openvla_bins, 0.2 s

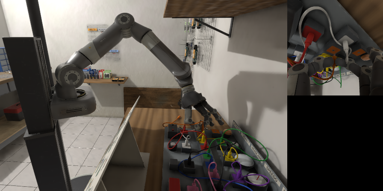R 271 149 762, 29 94 -16, 88 -20 44, 3, tips 0 -16 160, 30 94 176, 0 11 162, -30 94 177. Base. Camera 1336, 0 -94 -34

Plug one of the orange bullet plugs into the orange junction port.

128 129 129 128 126 127 0 128 123 132 128 125 130 128 136 135 128 126 130 128 128 128
